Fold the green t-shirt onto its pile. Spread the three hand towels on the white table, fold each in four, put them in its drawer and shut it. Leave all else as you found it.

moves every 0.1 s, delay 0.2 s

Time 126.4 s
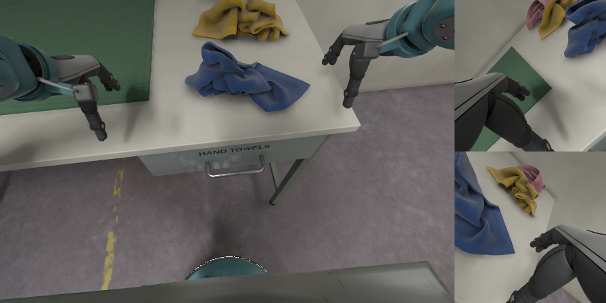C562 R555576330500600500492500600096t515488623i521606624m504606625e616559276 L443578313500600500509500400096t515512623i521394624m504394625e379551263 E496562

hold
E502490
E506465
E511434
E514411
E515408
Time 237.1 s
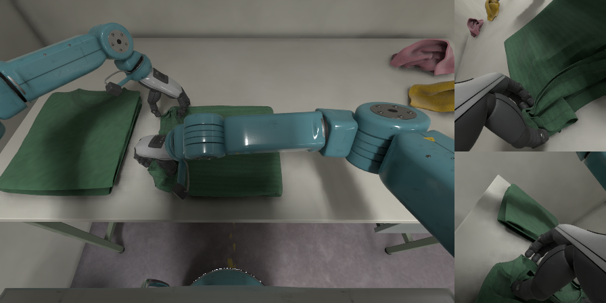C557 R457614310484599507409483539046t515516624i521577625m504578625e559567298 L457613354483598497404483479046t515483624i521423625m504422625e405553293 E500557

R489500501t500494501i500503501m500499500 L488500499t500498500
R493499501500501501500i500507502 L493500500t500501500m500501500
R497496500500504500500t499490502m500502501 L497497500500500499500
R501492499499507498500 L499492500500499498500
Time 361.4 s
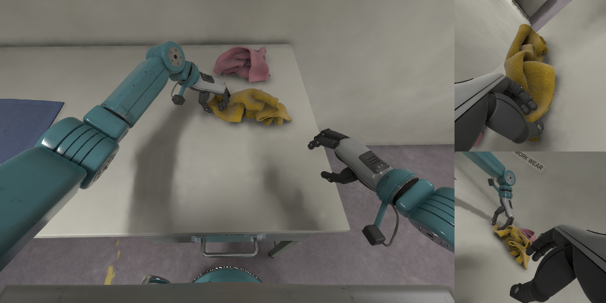C557 R553603309475586545464449578056t515511624i521582625m504582626e621578214 L489623368500600505406501465021t516468623i521433624m504431624e439574294 E500557

Lt500499500
Lt500498500i500503500m500502500
Lt500499500
Lt500496499i500504499m500503500
hold
Lt501490496i500507498m500504499
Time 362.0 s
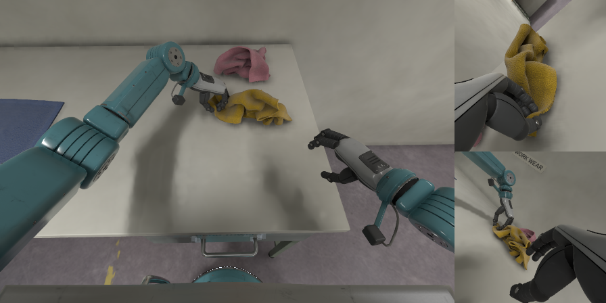C557 R553603309475586545464449578056t515511624i521582625m504582626e621578214 L489623368499600505406501465008t516461622i521440623m505437624e439574294 E500557

Lt501490496i500508498m500504499
Lt501482493i499513496m500507498
Lt501482492
Lt502479490i499515494m500507497
Lt502478490i499516494m500508497
hold
Li500517493
Lt503476489i500518493m501508497
hold
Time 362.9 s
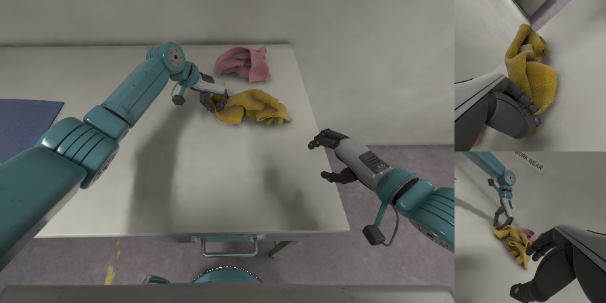C557 R553603309475586545464449578056t515511624i521582625m504582626e621578214 L489623368499600505406501465002t517459622i522443624m504442624e439574294 E500557

hold
Lt502475488i499518492m500508497
Li499519492m500509497
hold
Lt503474488
Lm500508496
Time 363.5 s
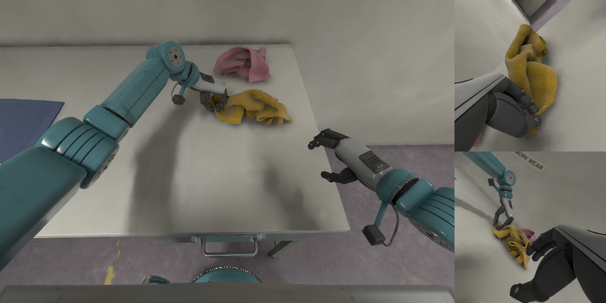C557 R553603309475586545464449578056t515511624i521582625m504582626e621578214 L489623368499600505406501465001t516459622i519443624m505443624e439573294 E500557

hold
Lt505473487i503520492m500509496
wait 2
Li501520491
Rt500501500 L500502498
